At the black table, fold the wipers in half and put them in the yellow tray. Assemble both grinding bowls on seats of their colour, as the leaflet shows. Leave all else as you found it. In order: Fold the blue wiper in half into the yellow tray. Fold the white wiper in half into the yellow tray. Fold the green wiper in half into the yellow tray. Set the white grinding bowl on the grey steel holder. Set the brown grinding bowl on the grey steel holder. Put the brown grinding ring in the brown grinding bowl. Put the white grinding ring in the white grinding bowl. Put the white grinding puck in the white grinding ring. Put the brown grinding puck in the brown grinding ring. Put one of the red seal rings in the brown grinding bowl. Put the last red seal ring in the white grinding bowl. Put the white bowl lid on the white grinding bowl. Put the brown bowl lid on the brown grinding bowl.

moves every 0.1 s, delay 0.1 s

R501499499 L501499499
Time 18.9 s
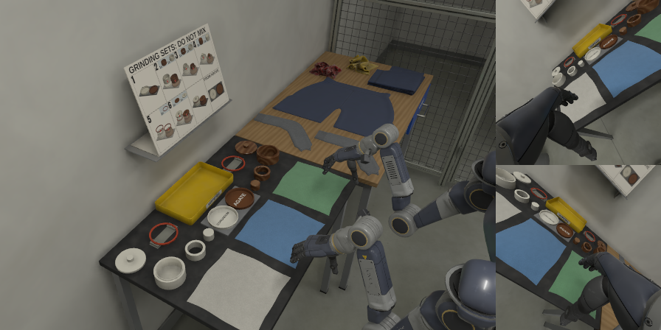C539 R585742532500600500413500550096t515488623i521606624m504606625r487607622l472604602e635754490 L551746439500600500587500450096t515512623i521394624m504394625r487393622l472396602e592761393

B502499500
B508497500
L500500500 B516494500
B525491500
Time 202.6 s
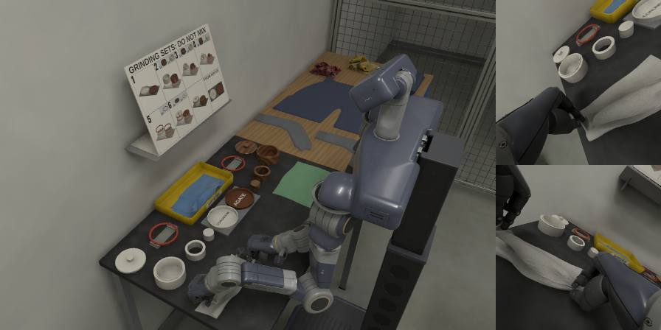C539 R503787471469595497416474548000t514530624i518543623m506545563r490543556l478542551e585764522 L470782432511599494586488450000t504456624i518453624m506455563r490457556l478459551e550768429

L493506504499500498500
L494505503499500498500
L496503502
L497502502i502513494
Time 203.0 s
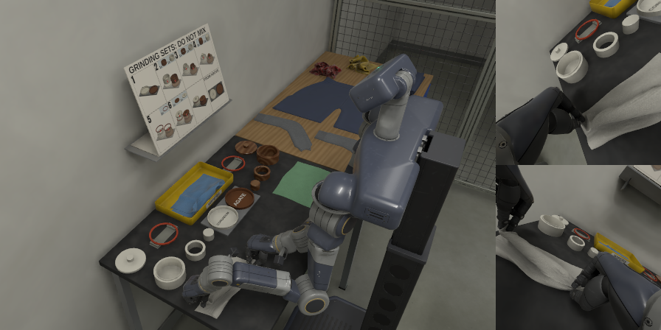C539 R503787471469595497416474548000t514530624i518543623m506545563r490543556l478542551e585764522 L467785433514599492585484451000t504456624i518453624m506455563r490457556l478459551e547767427

L499501501
hold
hold
hold
L503497500
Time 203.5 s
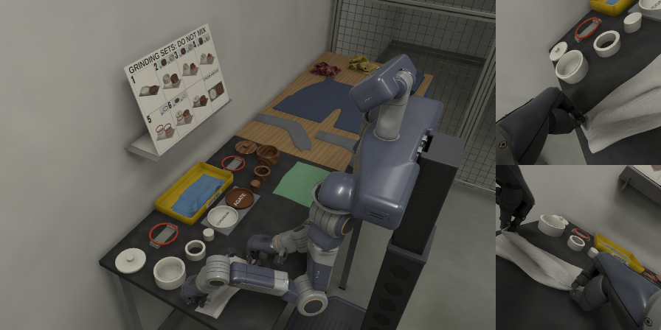C539 R503787471469595497416474548000t514530624i518543623m506545563r490543556l478542551e585764522 L466786433514599492585483451000t504456624i518454624m506455563r490457556l478459551e546767426

L506494499500500501500
L508491498501500502500
L510489498501500502500
L512489498502500502500
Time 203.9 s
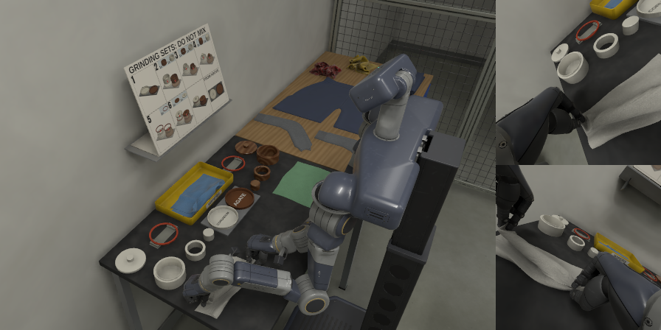C539 R503787471469595497416474548000t514530624i518543623m506545563r490543556l478542551e585764522 L468783433513599493586485451000t504456624i518454624m506455563r490457556l478459551e548767427

L512489497502500503500
L512490496501499503500
L513492496502499503500
L514493494502500503500
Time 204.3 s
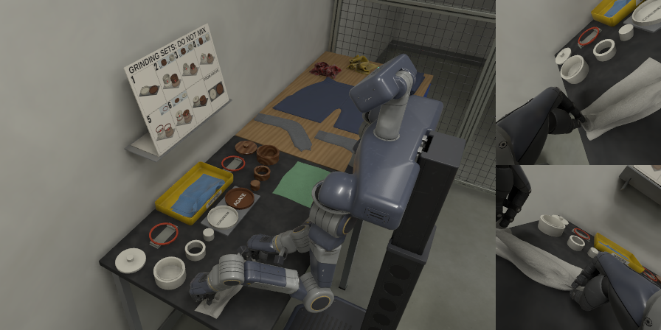C539 R503787471469595497416474548000t514530624i518543623m506545563r490543556l478542551e585764522 L473779431508600495587490451000t504456624i518454624m506455563r490457556l478459551e551768430

L514493494502501503500
L515493494501500503500
L515494493501500503500
L515495493502500503500
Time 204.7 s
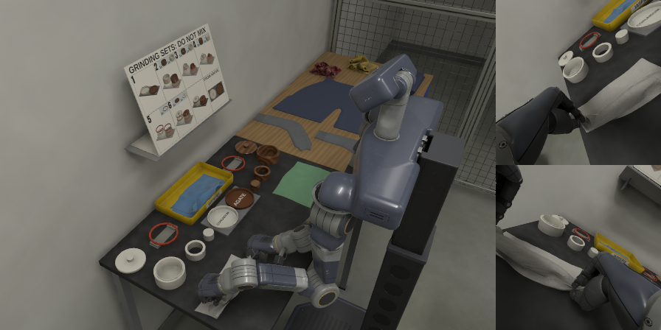C539 R503787471469595497416474548000t514530624i518543623m506545563r490543556l478542551e585764522 L478776428503600498587496451000t504456624i518454624m506455563r490457556l478459551e556768434

L515495493502500503500
L515496493502500503500
L515497493502500503500
L516499493501500502500
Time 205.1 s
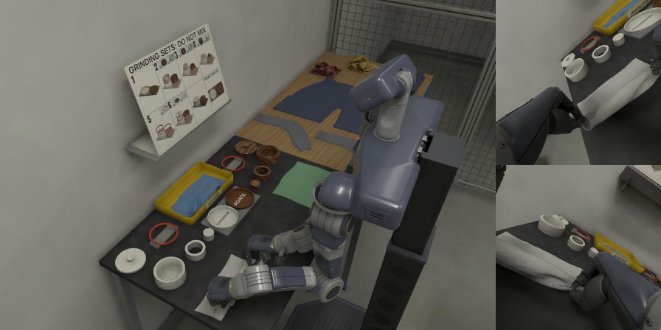C539 R503787471469595497416474548000t514530624i518543623m506545563r490543556l478542551e585764522 L484775425498600501587502451000t504456624i518454624m506455563r490457556l478459551e559769439

L516500494501500502500
L515501495501500502500
L516502495501500502500
L516504495501500502500
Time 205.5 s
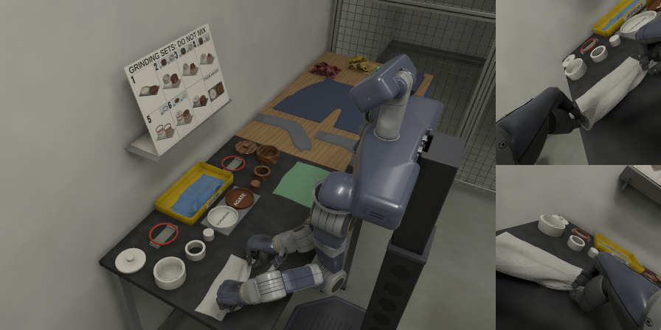C539 R503787471469595497416474548000t514530624i518543623m506545563r490543556l478542551e585764522 L491775423495600503587506451000t504456624i518454624m506455563r490457556l478459551e562768444

L516504496501500502500
L516504496501500501500
L515504497501500501500
L515505497501500502500
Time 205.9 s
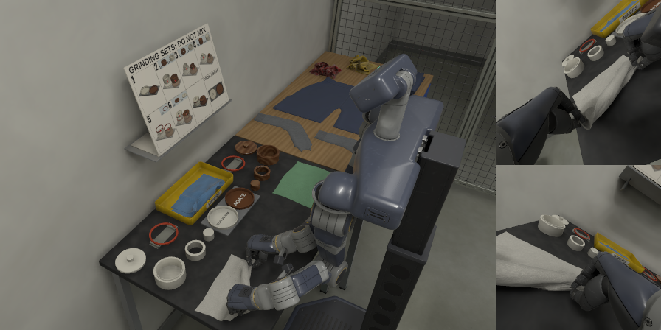C539 R503787471469595497416474548000t514530624i518543623m506545563r490543556l478542551e585764522 L497777421492600504587509451000t504456624i518454624m506455563r490457556l478459551e565767450

L515506497e508497510
L515507498501500501500e509497508
L514508499
L512508499500500501500
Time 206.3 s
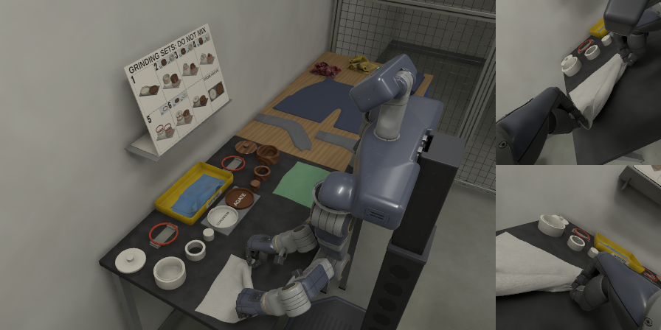C539 R503787471469595497416474548000t514530624i518543623m506545563r490543556l478542551e585764522 L503780420490599506586512451000t504456624i518454624m506455563r490457556l478459551e568766455

L511507499
L509505499
L506504500501500500500e505499501
hold
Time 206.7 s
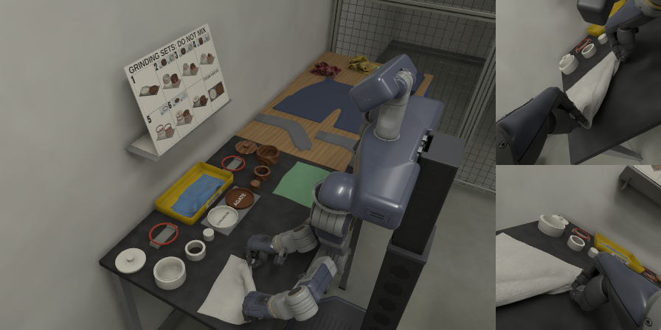C539 R503787471469595497416474548000t514530624i518543623m506545563r490543556l478542551e585764522 L507783419489599506586513451000t504456624i518454624m506455563r490457556l478459551e570765459

hold
hold
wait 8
L499498500
L497497500
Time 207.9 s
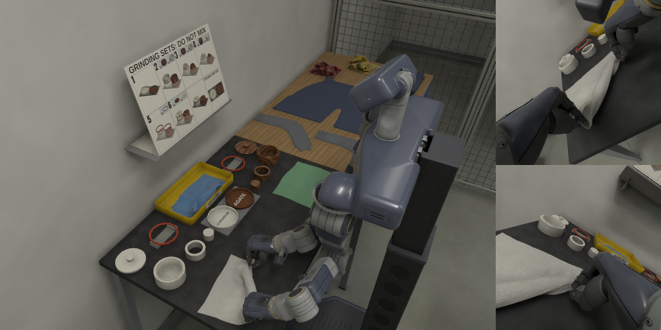C539 R503787471469595497416474548000t514530624i518543623m506545563r490543556l478542551e585764522 L507784419489599507586513451000t504456624i518454624m506455563r490457556l478459551e571764459

L494496500499500500500
L492496500
L491495501499501499500
L490495501
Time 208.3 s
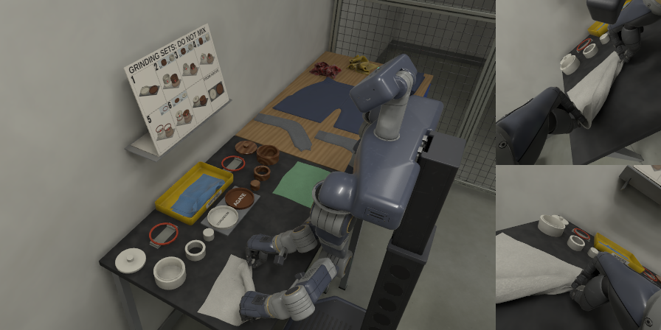C539 R503787471469595497416474548000t514530624i518543623m506545563r490543556l478542551e585764522 L504783419489599506586512451000t504456624i518454624m506455563r490457556l478459551e570765457

L490496501499500499500
L490497502499500499500
L490497502499500499500
L489497502499500499500
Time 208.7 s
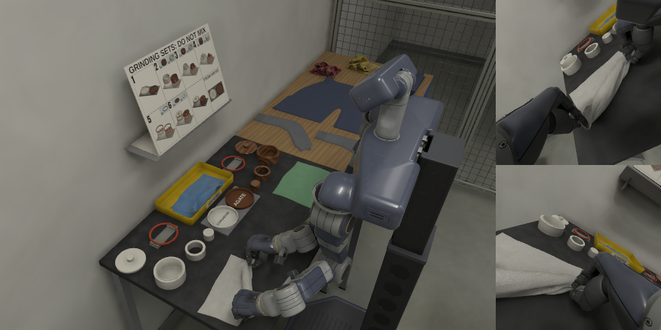C539 R503787471469595497416474548000t514530624i518543623m506545563r490543556l478542551e585764522 L499781420492600505586510450000t504456624i518454624m506455563r490457556l478459551e568767452

L489498502499500498500
L489499502498500498500
L490499503
L490499503499500499500
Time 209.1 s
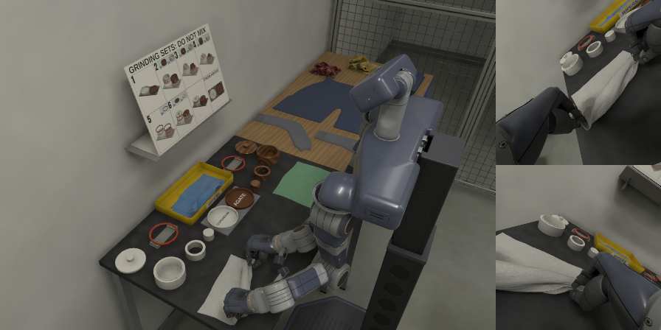C539 R503787471469595497416474548000t514530624i518543623m506545563r490543556l478542551e585764522 L494781420495600503586506450000t504456624i518454624m506455563r490457556l478459551e566768448

L489500503499500498500
L489500503498500498500
L489500503498500498500
L490500504499500498500
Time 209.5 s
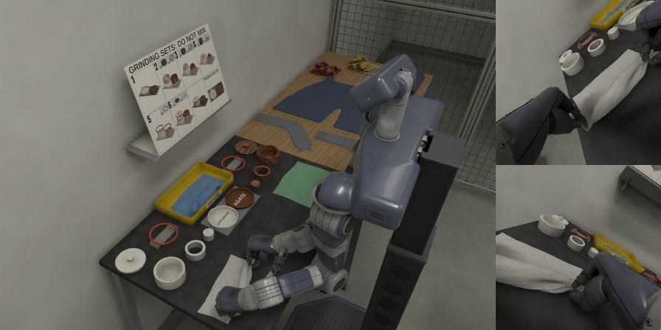C539 R503787471469595497416474548000t514530624i518543623m506545563r490543556l478542551e585764522 L489781421498600501587502450000t504456624i518454624m506455563r490457556l478459551e563768444

L490500504499500498500
L490500505498500498500
L490501505498500498500
L490501505498499498500
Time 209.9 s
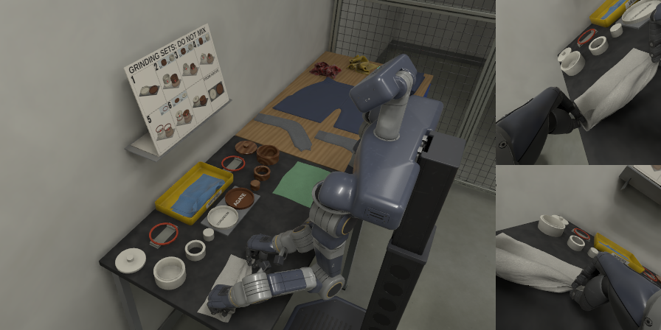C539 R503787471469595497416474548000t514530624i518543623m506545563r490543556l478542551e585764522 L484781423501600498587498450000t504456624i518454624m506455563r490457556l478459551e560769440

L491502505499500498500
L491503505499500498500
L491504505499500497500
L491504505498500497500
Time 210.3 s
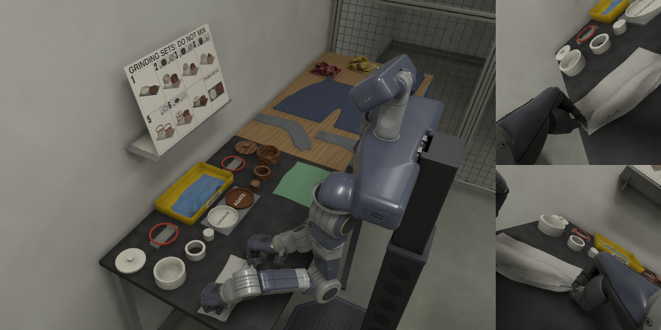C539 R503787471469595497416474548000t514530624i518543623m506545563r490543556l478542551e585764522 L479783425505600496587494450000t504456624i518454624m506455563r490457556l478459551e557769437

L492504505
L494503504499500499500
L496502503499500499500
L497501502
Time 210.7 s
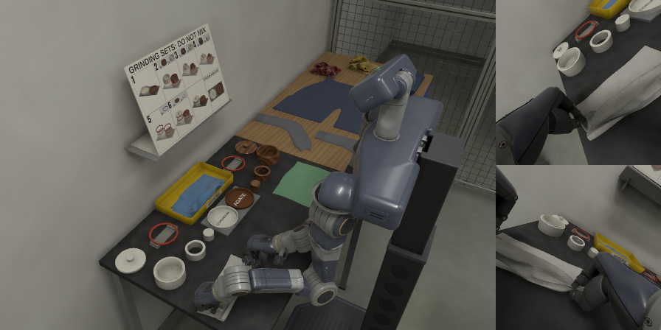C539 R503787471469595497416474548000t514530624i518543623m506545563r490543556l478542551e585764522 L475785427509599494586489450000t504456624i518454624m506455563r490457556l478459551e554769435

L499501501
L501500501500500500500
hold
hold
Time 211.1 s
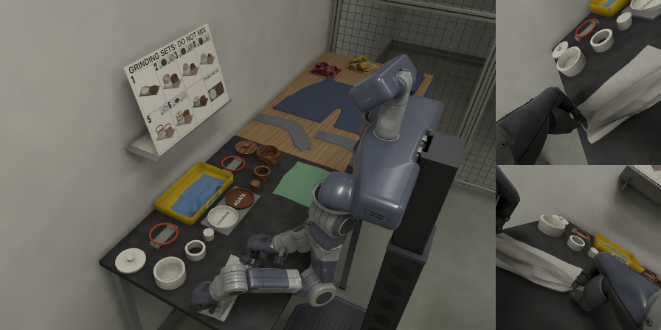C539 R503787471469595497416474548000t514530624i518543623m506545563r490543556l478542551e585764522 L474785428510599494586489451000t504456624i518454624m506455563r490457556l478459551e554768435

L503495500
L504491500501500501500
L506487500501500502500
L508485499501500503500
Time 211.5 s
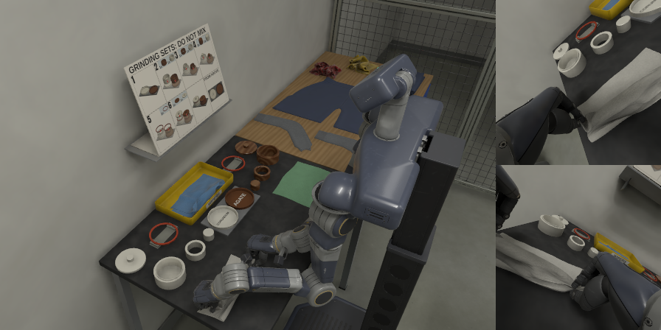C539 R503787471469595497416474548000t514530624i518543623m506545563r490543556l478542551e585764522 L475783428509599495586490451000t504456624i518454624m506455563r490457556l478459551e553768435

L510485499502500503500
L512486498502500503500
L513489498502500503500
L513493497502500503500
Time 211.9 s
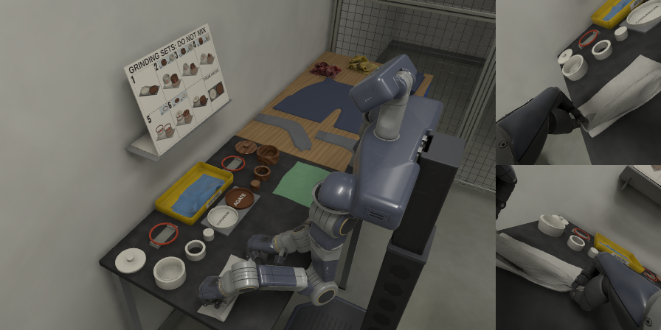C539 R503787471469595497416474548000t514530624i518543623m506545563r490543556l478542551e585764522 L479777427504600497587495450000t504456624i518454624m506455563r490457556l478459551e555769436

L515496497502500503500
L517497496502500503500
L518497495502500503500
L519497494502500503500
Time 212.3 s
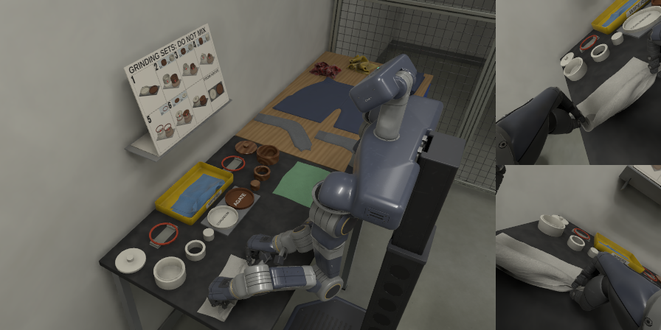C539 R503787471469595497416474548000t514530624i518543623m506545563r490543556l478542551e585764522 L485775425499600500587501450000t504456624i518454624m506455563r490457556l478459551e559769440

L519498494502500503500
L519499494502500503500
L518500495501500502500
L517501495501500502500
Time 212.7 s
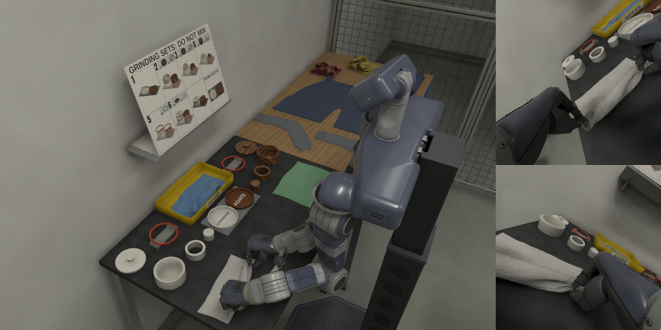C539 R503787471469595497416474548000t514530624i518543623m506545563r490543556l478542551e585764522 L493775423494600503587507451000t504456624i518454624m506455563r490457556l478459551e564768445

L516503496501500502500
L517505496501500502500
L516507496501500502500
L516509497501500502500
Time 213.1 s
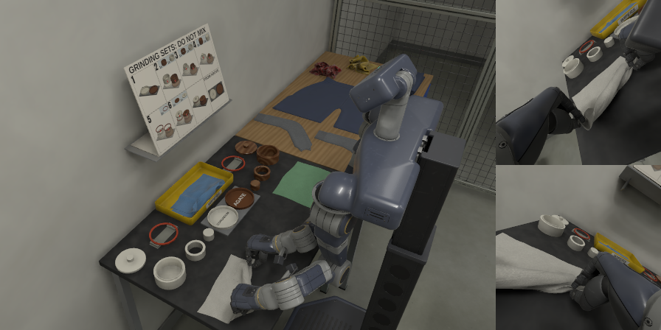C539 R503787471469595497416474548000t514530624i518543623m506545563r490543556l478542551e585764522 L500777421491599505586510451000t504456624i518454624m506455563r490457556l478459551e568767450

L514510497501501502500e503496514
L512509497
L509507498501500500500
L507505500
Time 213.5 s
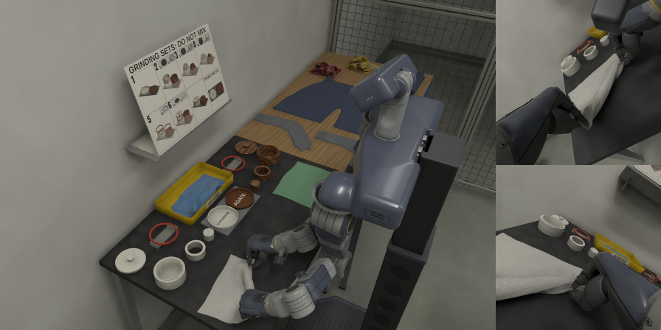C539 R503787471469595497416474548000t514530624i518543623m506545563r490543556l478542551e585764522 L505781420489599506586513450000t504456624i518454624m506455563r490457556l478459551e570765456

L504502500500500501500
hold
hold
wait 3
L502499500
